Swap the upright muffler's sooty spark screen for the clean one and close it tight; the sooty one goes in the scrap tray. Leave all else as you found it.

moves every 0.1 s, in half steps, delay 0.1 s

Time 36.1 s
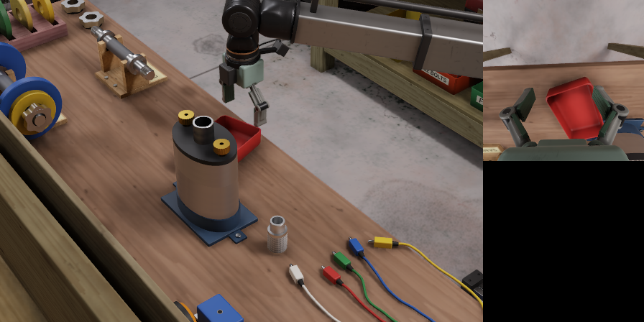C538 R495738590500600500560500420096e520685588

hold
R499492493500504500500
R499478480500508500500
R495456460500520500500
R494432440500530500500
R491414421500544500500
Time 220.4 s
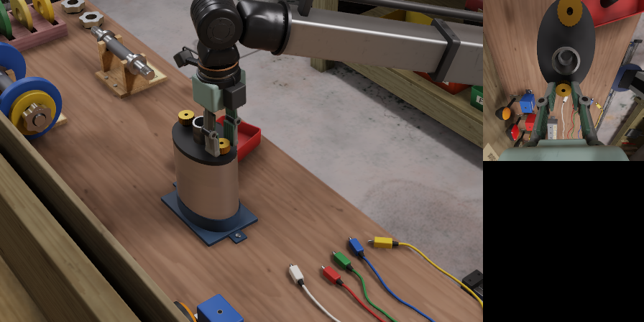C538 R487702519500600500579500561028e511652525

R500502500500658500500
R500502500500656500500
R500502500500658500500
R500502500500658500500
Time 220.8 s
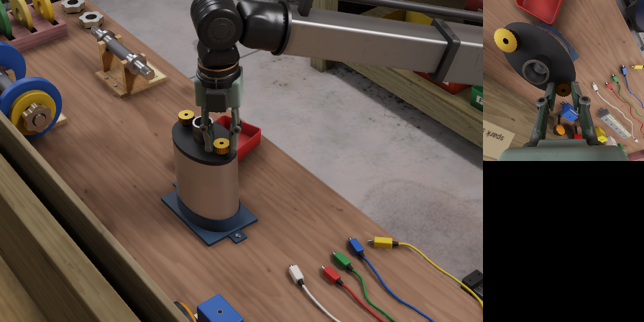C538 R487702519500600500598500482028e511652525

R500502500500658500500
R500502500500658500500
R500502500499656498500
R500502500499656498500
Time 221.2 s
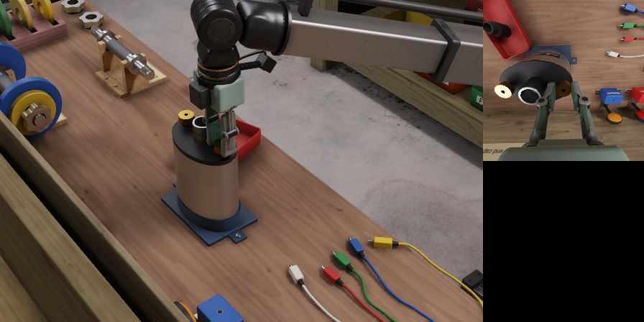C538 R487702519500600500561500421028e511652525

R500502500499658498500
R500502500500658500500
R500502500500658500500
R500502500500658500500
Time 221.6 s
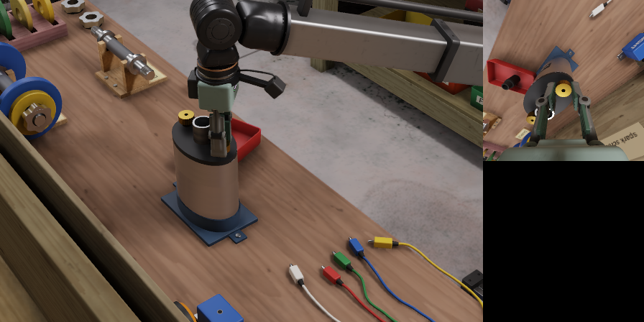C538 R487702519500600500482500402028e510652525

R500502500500658500500
R500502500500658500500
R500502500500656500500
R500502500500656500500
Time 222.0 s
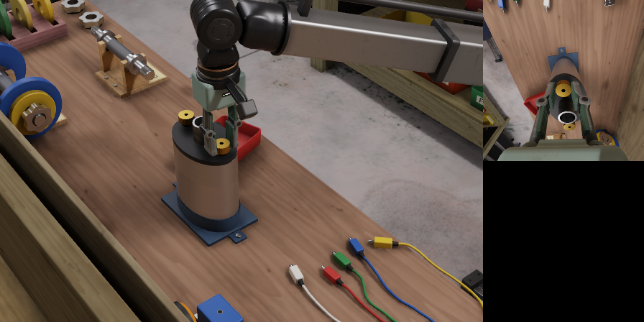C538 R487702519500600500415500447028e511652525

R500502500500658500500
R500502500500658500500
R500502500500658500500
R500502500500654500500
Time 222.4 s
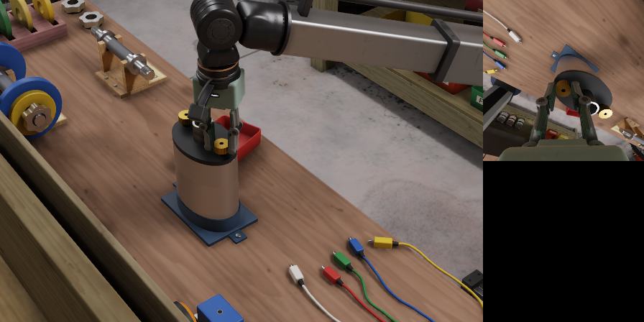C538 R487702519500600500407500537028e511652525

R500502500500620500500
R500502500500574500500
hold
hold
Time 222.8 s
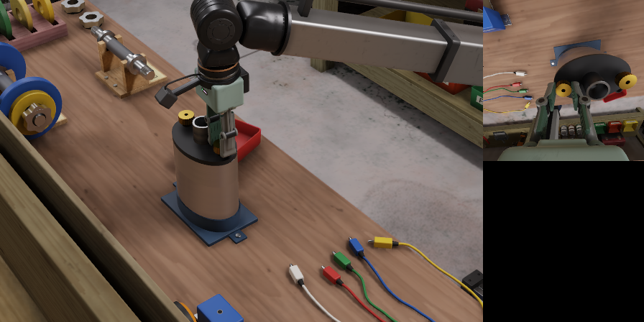C538 R487702519500600500452500588028e511652525

R500502500500504500500
hold
hold
R500502500500500500510
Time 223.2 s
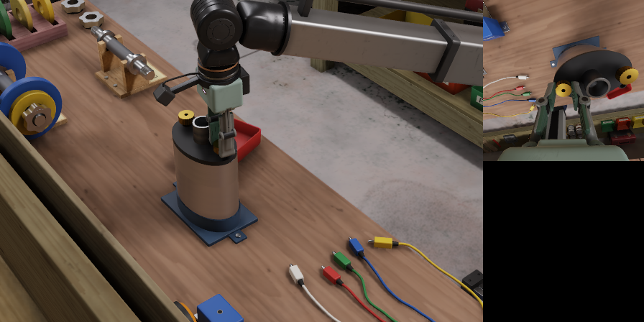C538 R487702519500600500457500590028e511652525

R500502500500500500504
hold
hold
hold
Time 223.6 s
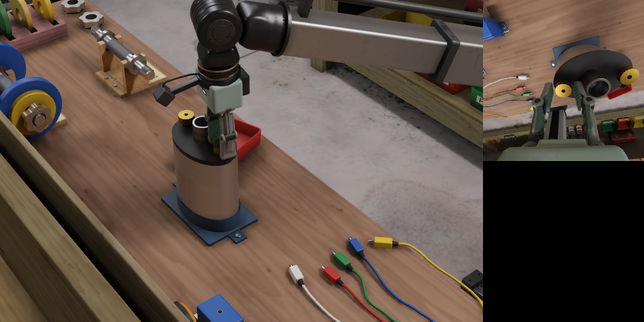C538 R487702519500600500457500590034e511652525

hold
R500500500500496500500
R500498500500462500500
R500500500500418500500
R500500500500378500500
